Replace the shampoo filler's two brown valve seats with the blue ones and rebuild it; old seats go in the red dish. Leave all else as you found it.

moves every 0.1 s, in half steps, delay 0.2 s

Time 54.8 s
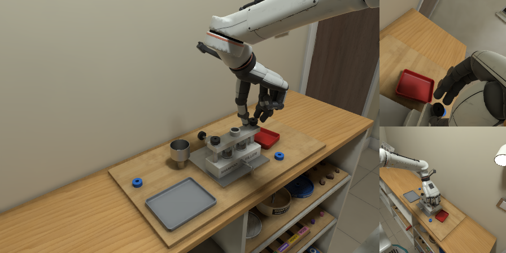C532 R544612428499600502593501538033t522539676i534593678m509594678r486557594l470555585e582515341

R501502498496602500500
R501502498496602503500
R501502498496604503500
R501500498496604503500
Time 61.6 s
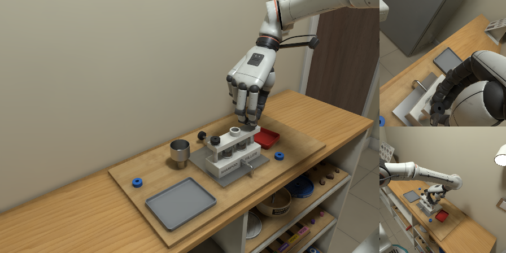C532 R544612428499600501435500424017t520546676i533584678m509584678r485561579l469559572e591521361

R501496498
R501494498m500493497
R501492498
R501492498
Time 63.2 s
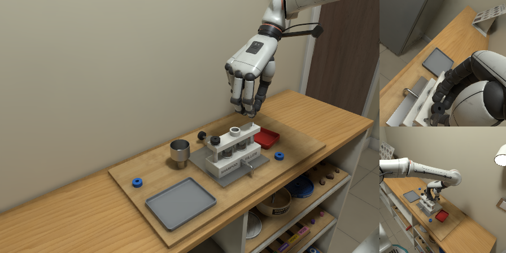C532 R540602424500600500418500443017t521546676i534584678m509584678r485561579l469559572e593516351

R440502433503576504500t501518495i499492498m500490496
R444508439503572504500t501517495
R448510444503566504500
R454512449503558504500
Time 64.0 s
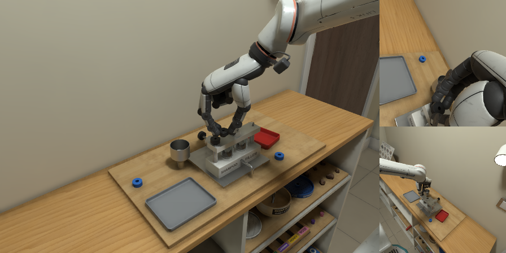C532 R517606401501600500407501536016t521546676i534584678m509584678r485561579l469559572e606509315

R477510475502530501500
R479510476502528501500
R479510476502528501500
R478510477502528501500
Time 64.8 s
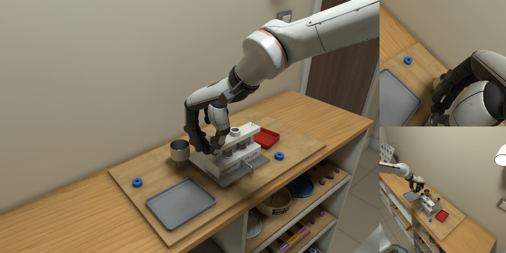C532 R507611391501600501432500573016t521546676i534584678m509584678r485561579l469559572e611509313

R481514479500528500500
R480512478500528500500
R475518474500536500500
R469526468500546500500
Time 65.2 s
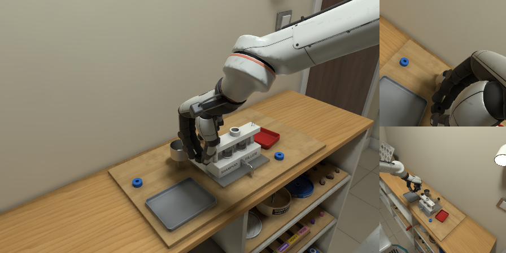C532 R503614387501600501447500585016t521546676i534584678m509584678r485561579l469559572e608509316

R464530466502552501500
R459542461500562500500t502517495i498492497m499489495
R455554457500572500500
R463558463501566498500
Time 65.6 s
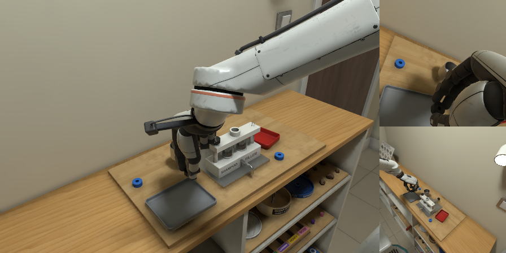C532 R495620379500600501485499599016t521546676i534584678m509584678r485561579l469559572e593509321

R477554475499554497500
R490540488498538499500
R497528496497524501500
R501514498497512501500
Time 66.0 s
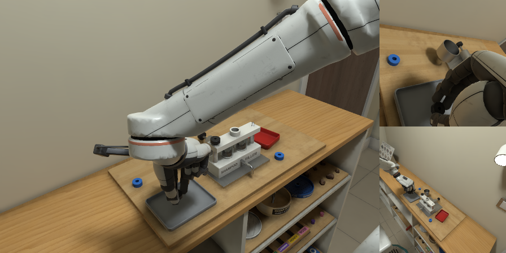C532 R488633373502600502529498596016t521546676i534584678m509584678r485561579l469559572e571515323

R503502499498504499500
Rt502513496i498494498m500492496
Rt502512497i498495499m500492497
Rt501512497i499495498
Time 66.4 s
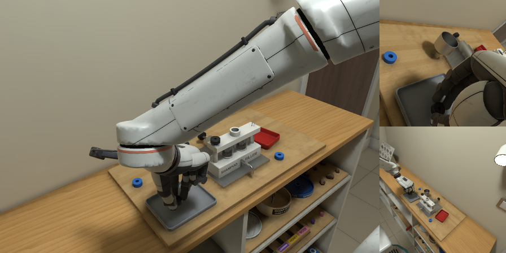C532 R488634373502600501532499595017t521546676i534584678m509583678r485561579l469559572e568516324

Rm500493497
R504498502
hold
R504498502
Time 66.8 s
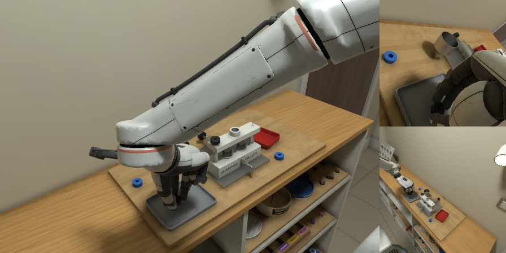C532 R488634373502600500532499595017t522545676i534584677m509583678r485561579l469559572e568516324

hold
R502498501
hold
R502504501
R503514499502500501500
R503522499
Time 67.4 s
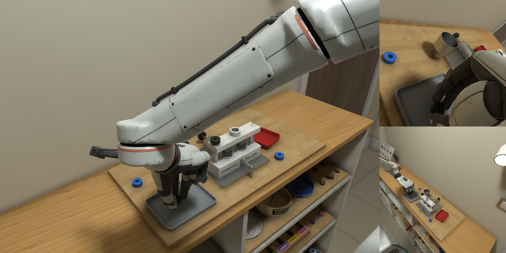C532 R488635374502600501532499595017t522545676i534584677m509583678r485561579l469559572e568516324

R503520499
R503514499
R503510499
R502506501
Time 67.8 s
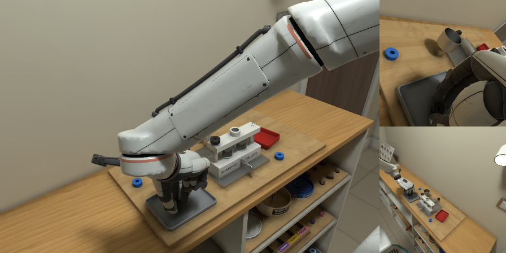C532 R488639373502600501532498595017t522545676i534584677m509583678r485561579l469559572e566517324

hold
hold
Rt500511497i499496499m500494497
R503500499500502500500t500505499i499498500m500497499
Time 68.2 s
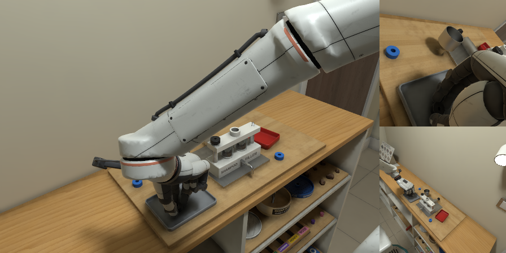C532 R488639373502600501532498595017t521545676i534584677m509583678r485561579l469559572e566517324

Rt500499500i500501500m500501500
R502498501500500500500
Rt500498500i500502500m500501500
R503496499t500498500i500502500m500502500
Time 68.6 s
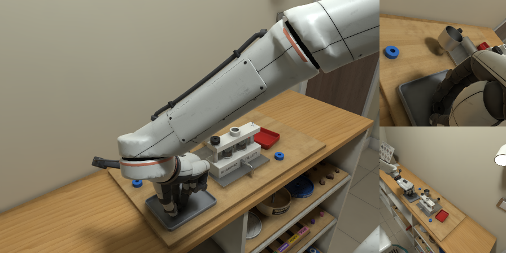C532 R488639373502600501532498595020t521544677i534586678m509585678r485561579l469559572e565517324

R503490499500506500500t500496500i500505500m500505500r500500501l500500501
R503484499500514500500t500491500i500511500m500514500r500500504l500499502
R502476501501528503500t500491500i500511500r500499506l501497508
R504466502501540503500t500494500r500497510l501498505
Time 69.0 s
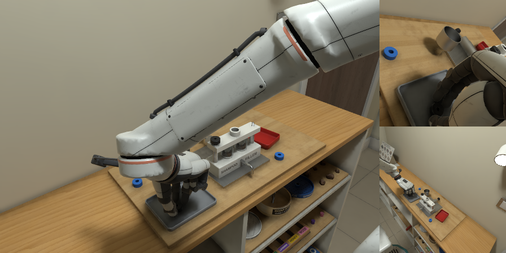C532 R488638373502600501537498593031t521539677i534591678m509591678r486561581l468559573e565518324

R506454505500542500500l501498508
R512448515498542499500r500499503l501499506
R523440530498548499500r500500503l501499504
R534436542500556500500l501500502
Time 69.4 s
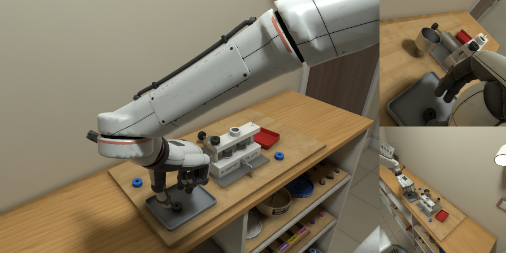C532 R490627376501600501567499574045t521533677i534599678m509599678r486558590l469555583e563519326

R542438553500558500500
R547448558498558499500r500499502
R549452561498560499500
R552456565501560498500
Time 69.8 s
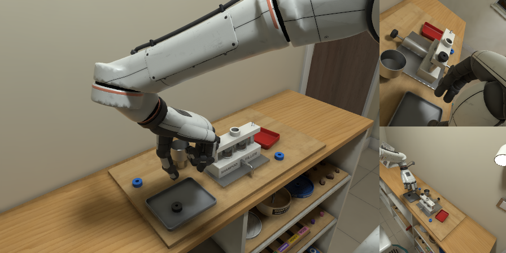C532 R499614387500600500593500538045t521533677i534599678m509600678r486558593l470555584e563520332

R553460568501560498500
R553468568498558499500
R547478558498550499500
R539488547501540498500
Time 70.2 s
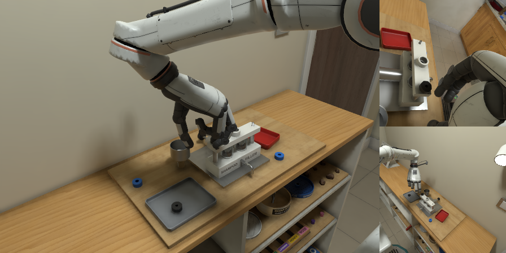C532 R508607399500600500600500499045t521533677i534599678m509600678r486557594l470555584e562523342

R527498530501526498500
R518506518501516498500
R510504507500508500500
hold
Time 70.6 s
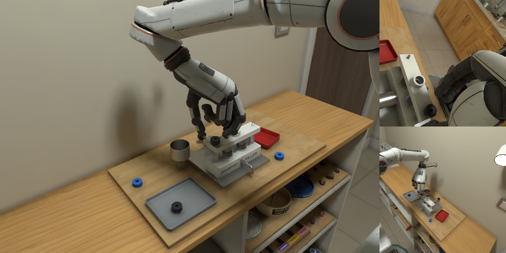C532 R514606407501600499597499476045t521533677i534599678m509600678r486557594l470555584e562525349

hold
hold
R503512499502500501500t500503500i499498500m500497500
R504526497504500502500t500505500i499496500m500494500
R504528497t500505500i500496500
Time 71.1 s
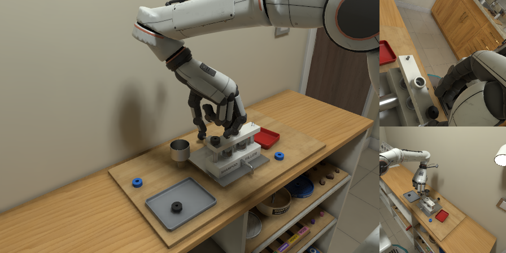C532 R515607407500600500597500476044t521534677i534599678m509599678r486557594l470555584e562525349

R504518497t500504500i500496500m500494500
R504510497t500504500i500496500m500494500
R503506499t500504500i500496500m500494500
Rt500504500i500496500m500494500
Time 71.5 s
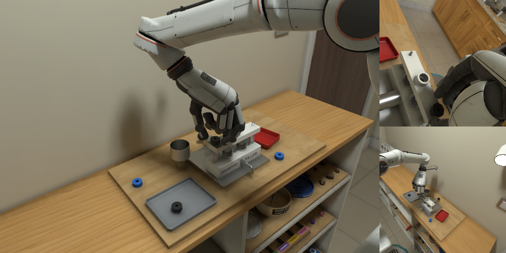C532 R515613407500600501597500476031t521539677i533593678m509591678r486557594l470555584e562525349

Rt500504500i500496500m500494500
Rt500504500i500496500m500494500
Rt500499500i500496500m500500499
Rt500499500i500496500
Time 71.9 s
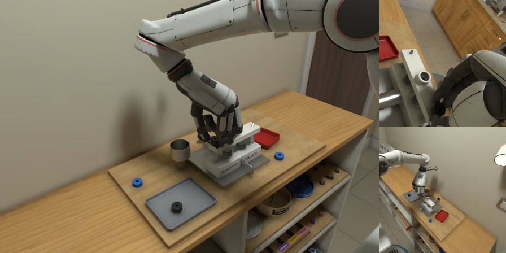C532 R515613407500600501597500476023t522543677i534588678m509586679r486557594l470555584e562525349

Ri500496500
Ri500496500
Rt500504499i500499499m500498499
Rt501510498i499497499m499495499r500500497l500500497
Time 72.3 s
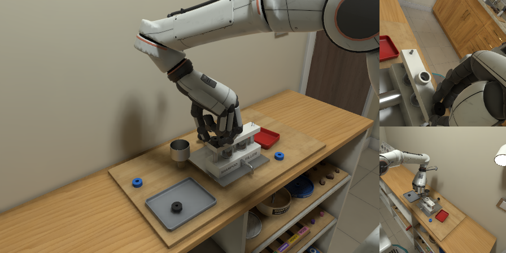C532 R515613407500600501597500476021t521543677i534585678m509587678r486557594l470555584e562525349

Rr500500496l501500496
Rt501511497i499495498m500495498r500500496l501501496
R503498499500494500500t501512497i499494498m500494497r500500496l501501496
R503498499500482500500r500500496l501501496
R503498499500448500500t500513497m500493498r500501496
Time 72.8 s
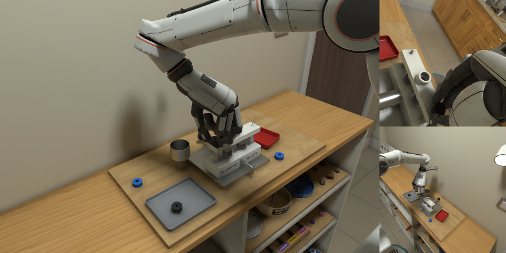C532 R515613407500600500598500479019t522545676i533584678m509586678r486557588l470556579e562525349

R503498499500412500500r500501496l500501497
R504496497502396501500i499493498r500501496l500501497
R505498498502394501500t500515496m499492497r500501496l500501497
R504498500503394499500t500518495i499492498m499491496l500501497
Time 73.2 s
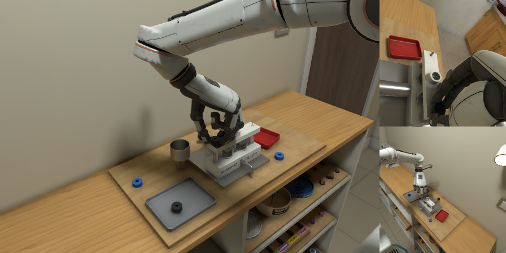C532 R515613407499600500590501544018t522545677i534584678m509585678r486558583l470558575e570518339

R504498500503394499500t500519494r499502498
R505498498502398501500r499502498l500501499
R505498498502404501500
R505498498502410501500
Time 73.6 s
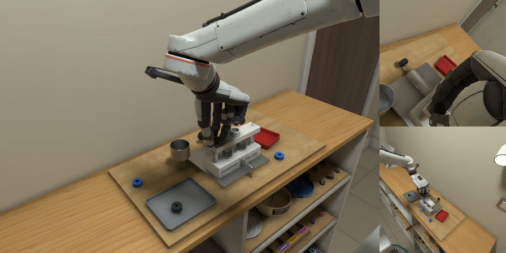C532 R514613407500600500541500591018t522545677i534583678m509585678r486560580l469559573e589510327

R507498499501418503500
R506500501501428503500
R506500501501442503500
R506498501501458503500
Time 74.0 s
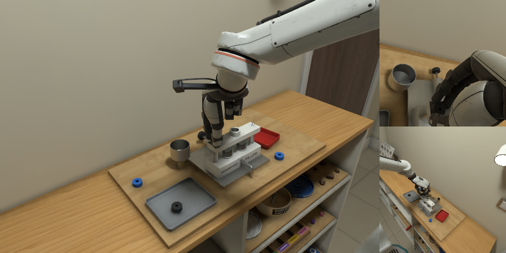C532 R514613407501600500472500596018t522545676i534583678m509585678r486560580l469559572e603509319

R506500501501466503500
R506500501499464502500
R504500500499464502500
R504500500499466502500
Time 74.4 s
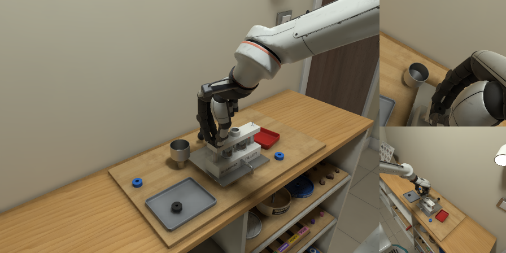C532 R515613406500600501449500586018t522546676i534583678m509585678r486560580l469559572e606509316

R505500503499468502500
R504500502500466500500
R504498502500466500500
R504498502497466501500
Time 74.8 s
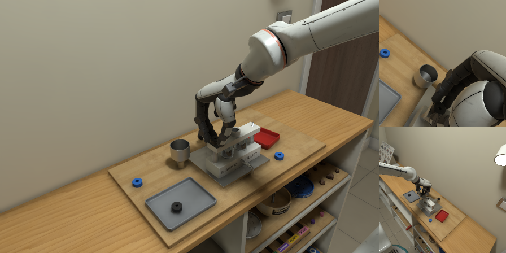C532 R515613406500600502426499567018t522546676i534583678m509585678r486560580l469559572e606509316

R504500502497468501500
R504498502499468502500
R504498502499460502500
R504498502497454501500
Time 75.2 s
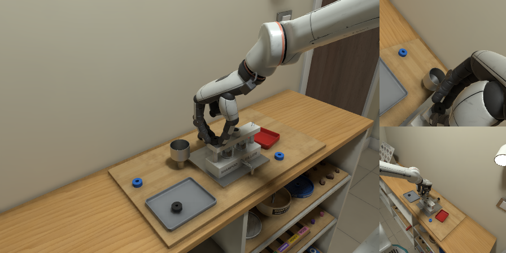C532 R515613407500600501413500549018t522546676i534584678m509585678r486560580l469559572e604508318

R503498504497450501500
R502498501499450502500
R502498501499442502500
R501498503498428499500
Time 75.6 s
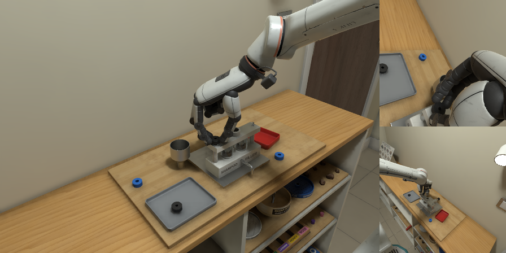C532 R515613407500600501401500515018t522546676i534584678m509585678r486560580l469559572e599509325

R501498503498420499500
R501498503498410499500
R501498503496402498500t499517495i498492497r500501499
R501498503496400498500
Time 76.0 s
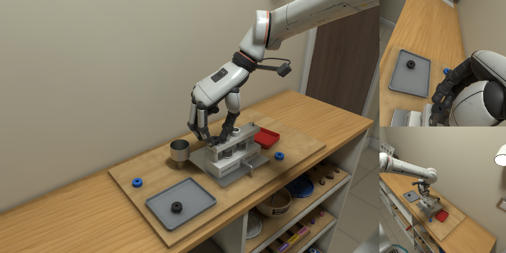C532 R515613407499600503411501455018t522546676i534583678m509585678r486560580l469559572e591513341

R501498503496402498500
R499498502496434498500
hold
R500498500499496497500
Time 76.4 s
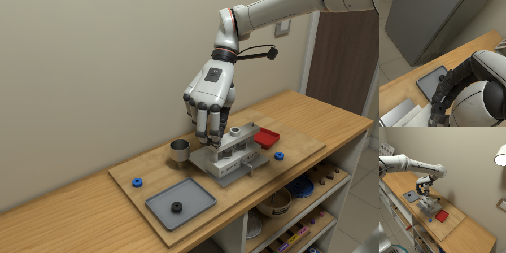C532 R515613407499600501459500409018t522546676i534584678m509585678r486561580l469559572e580520355

hold
hold
R500496500498502499500t499514496i499493498m500492497
R500496500500504500500t500506499i499497499m500496499
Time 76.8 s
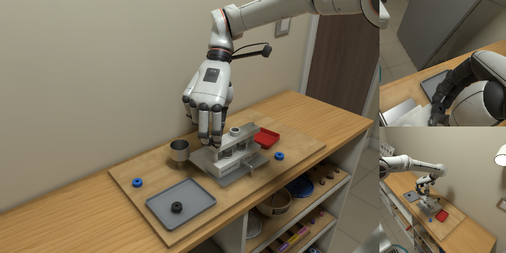C532 R515613407500600501460501409018t521546676i534584678m509585678r486561580l469559572e579521355

R500496500500506500500t500499500i500501500m500501500
R502496501500514500500i500501500
R502498501499550502500t500499500i500502500m500502500
R503498499499586502500t500498500i500502500m500502500
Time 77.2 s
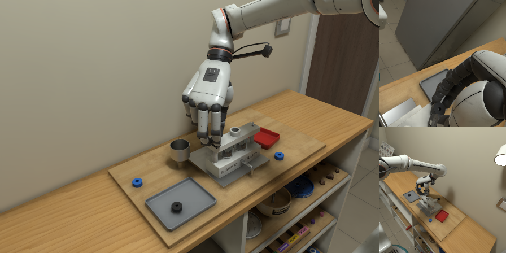C532 R515613407500600501450501413021t522544677i534585678m509587678r486561580l469559572e579520355

R504496497499602502500t500496500i500505500m500505500r500500501l500500501
R501496498501602503500t500496500i500508500m500506500r500496504l500499502
R501496498503596504500r500497509l501497507
R503496499504590502500i500503500r500499506l501498504
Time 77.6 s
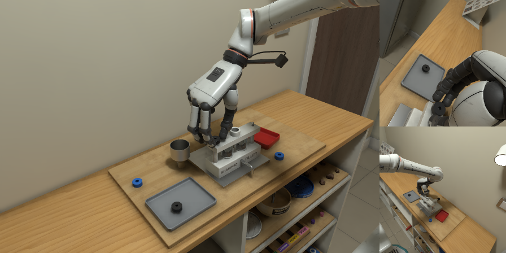C532 R515613407501600499408501461030t521540677i534591678m509592678r486559581l469559573e591513341

R504496497504578502500r500500504l501498508
R502496496503564504500r500500503
R501496498503554504500l501499506
R503498499502552501500r500500503
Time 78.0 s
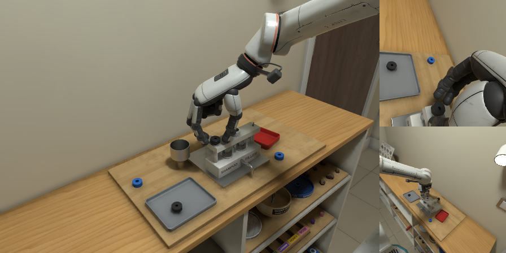C532 R515613407500600500403500525033t521539677i534594678m509594678r486557589l469556583e599509325

R503498499503548499500r500500503
R501498498503540499500r500500503
R501498498502534501500
R501498498500534500500
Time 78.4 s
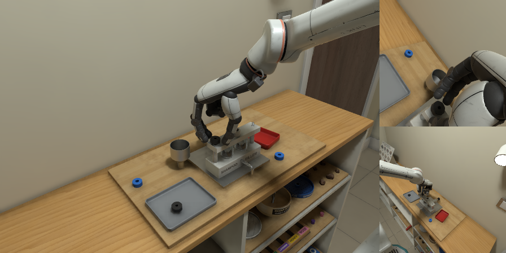C532 R515613407500600500417500556033t521539677i534594678m509594678r486557593l470555585e604508318

R501498498501534498500
R500498500501532498500
R502500501500534500500
R502500501500536500500
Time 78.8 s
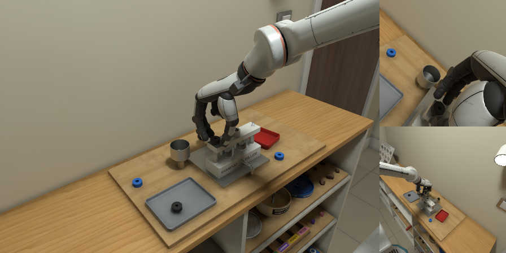C532 R515613407500600500434500575033t521539677i534594678m509594678r486557593l470555585e606509316

R501500498503534499500
R500498500503534499500
R502498501501536498500
R502498501501536498500
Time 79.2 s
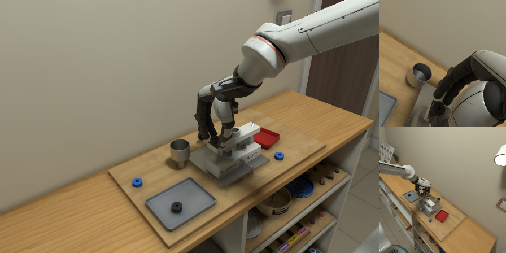C532 R515613407499600500456499590033t521539677i534594678m509594678r486557593l470555585e606509316

R502500501499546497500
R502500501498560499500
R500500500500572500500
R501500498501582498500
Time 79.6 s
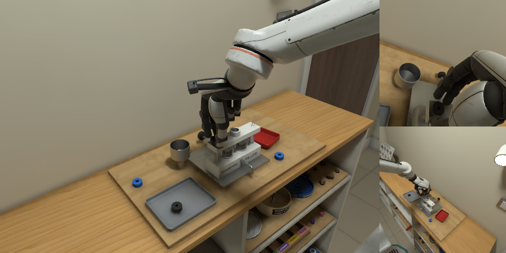C532 R515613407499600500495500600033t521539677i534594678m509594678r486557593l470555585e602509319

R500500500499592497500
R500502500499600497500
R501502498496602498500
R501502498496604498500
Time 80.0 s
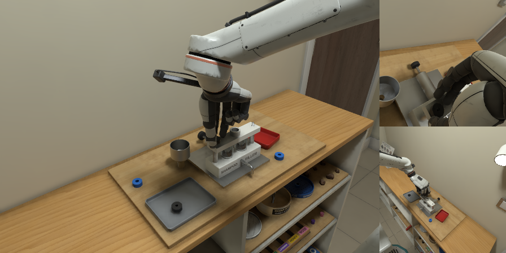C532 R515612407498600502553499585033t521539677i534594678m509594678r486557593l470555585e586511328

R501502498496606498500
R501504498496604498500
R503502499496602500500
R503502499495604502500
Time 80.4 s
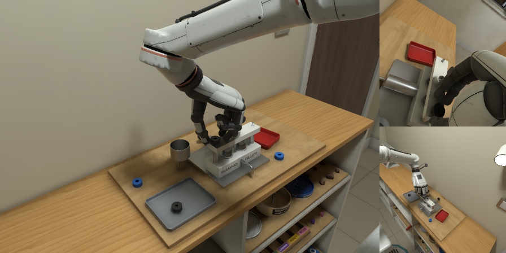C532 R515612407500600503598500522033t521539677i534594678m509594678r486557593l470555585e568519340

R502502496495604502500
R502502496496602503500
R501500498496604503500
R503498499496600503500
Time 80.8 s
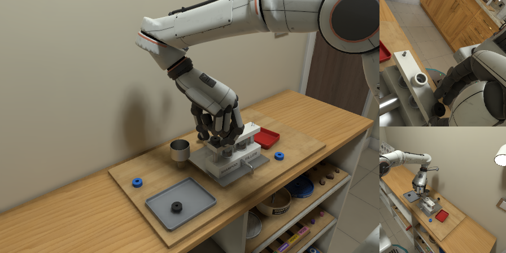C532 R515613407500600502584501446033t521539677i534594678m509594678r486557593l470555585e561528353

R503498499496592503500
R503498499497574505500
R501496498497538505500
R501496498
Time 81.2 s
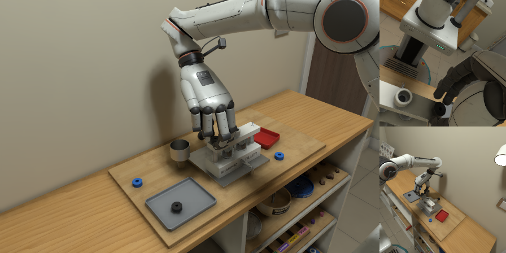C532 R515613407502600501532501405033t521539677i534594678m509594678r486557593l470555585e566529360

hold
hold
hold
hold
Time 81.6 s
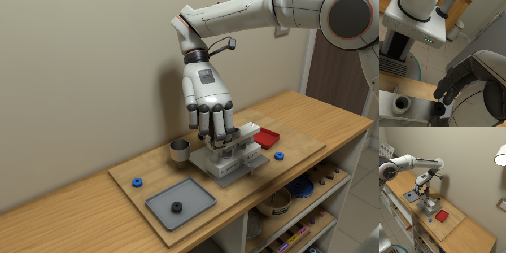C532 R515613407500600501527500404033t521539677i534594678m509594678r486557593l470555585e567529360

R502498496
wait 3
R503500499t500505500i500495500m500494500
R503500499500498500500
Rt500505500i500494500m500494500
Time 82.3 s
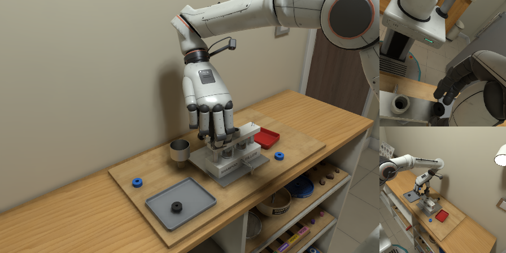C532 R515613407500600500527500404031t521540677i534593678m509593678r486557593l470555585e567528360

R501498498500498500500t500504500i500494500m500494500
R501498498500496500500t500499500i500494500m500494500
Ri500494500m500498500
R503500499t499502500i500499500m500497499
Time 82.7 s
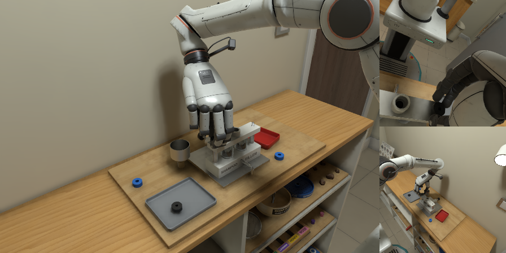C532 R515613407500600500529500404021t522543677i534585678m509586679r486557593l470555585e567529360

R502500501500498500500t500510498i499497499m500495498r500500499l500500499
R502500501500494500500t501517495i498494497m499492496r500500496l501500496
R503500499502486501500t501521493i498491496m499489495
R503498499502456501500t501520494r500500496l501501496
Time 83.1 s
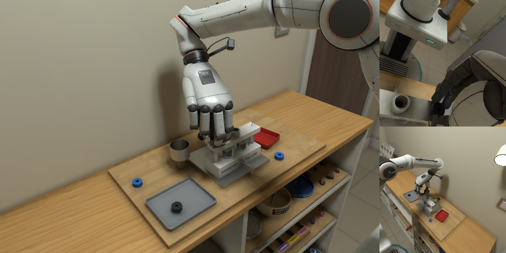C532 R515613407500600500532500405018t522545677i534584678m509585679r486557592l470555583e566529360

R503498499500422500500m500490496r500500496l501501496
R501498498501406498500r500500496
R501498498501400498500r500501496l500501497
R503498499501396498500r499501496l500501497
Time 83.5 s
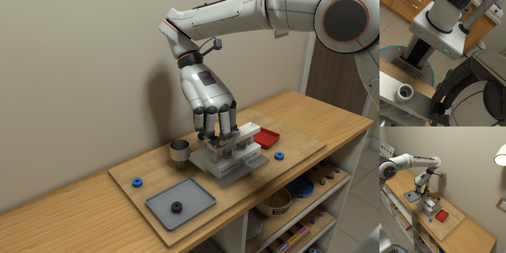C532 R515613407499600500567501426017t522545676i534583678m509584678r486557587l470556579e562529356

R503498499504398497500
R503498499504398497500r499501496l500501497
R503498499503398499500
R503498499503396499500
